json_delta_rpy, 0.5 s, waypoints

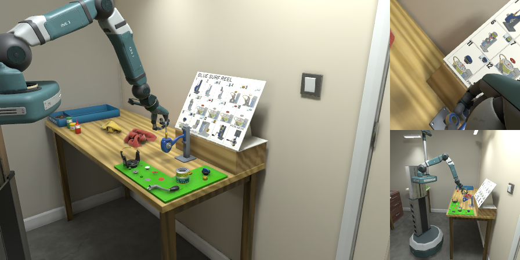R 513 372 958, 2 0 -100, 78 63 1, 6, tips 18 32 106, 18 61 108, 7 44 65. Base. Camera 419 -990 1391, 17 94 -30, 98 -18 0

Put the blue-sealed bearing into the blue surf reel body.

{"arm": {"position": {"x": 21.7, "y": -38.6, "z": 69.5}, "rotation": {"roll": -0.3, "pitch": -0.6, "yaw": -3.5}, "grip": 0.03, "thumb": {"thumb_x": -0.1, "thumb_y": 1.3, "thumb_z": -0.9}, "index": {"index_x": 0.6, "index_y": -4.0, "index_z": -1.7}, "middle": {"middle_x": 0.0, "middle_y": 0.0, "middle_z": -0.1}}}
